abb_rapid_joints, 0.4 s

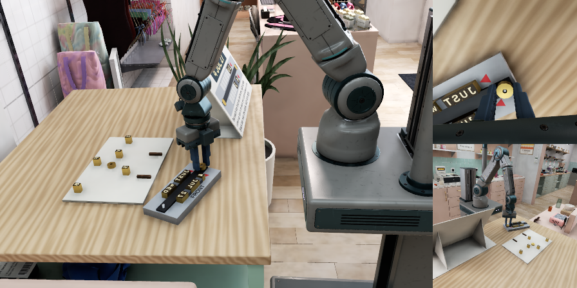R joints -11 27 -13 131 14 24 31, 435 -1 42, 0 0 -100, -70 -72 0, 23. Torso joints 559. Base. Camera 253 916 629, 13 -86 -49, -99 -11 -6
MoveAbsJ [-11.0,27.1,-12.6,130.5,14.2,23.5,30.8], vmax, fine, tool0;
g_MoveTo 23.4;
Set_torso [559.4];
Set_base [0.0,0.0,0.0];

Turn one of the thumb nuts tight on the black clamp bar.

MoveAbsJ [-22.2,29.0,-25.3,130.4,28.9,25.7,68.7], vmax, fine, tool0;
g_MoveTo 16.4;
